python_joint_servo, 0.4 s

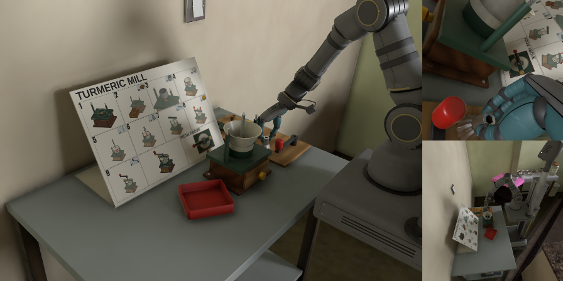R joints 1 25 -17 122 72 44 -127, 441 -11 55, 0 0 -100, 62 79 0, 10, tips 12 29 104, 18 52 106, 3 50 105. Torso joints 537. Base. Camera -87 907 640, 55 -67 -50, -76 -65 5
arm.servo_j([0.022, 0.437, -0.298, 2.134, 1.250, 0.760, -2.218])
arm.gripper.move(0.010)
arm.move_thumb(0.012, 0.029, 0.104)
arm.move_index(0.018, 0.052, 0.106)
arm.move_middle(0.003, 0.050, 0.105)
torso.move(0.537)
base.move(0.000, 0.000, 0.000)

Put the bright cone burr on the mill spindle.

arm.servo_j([-0.006, 0.365, -0.315, 2.145, 1.189, 0.761, -2.120])
arm.gripper.move(0.000)
arm.move_thumb(0.015, 0.049, 0.096)
arm.move_index(0.017, 0.037, 0.100)
arm.move_middle(0.004, 0.044, 0.103)
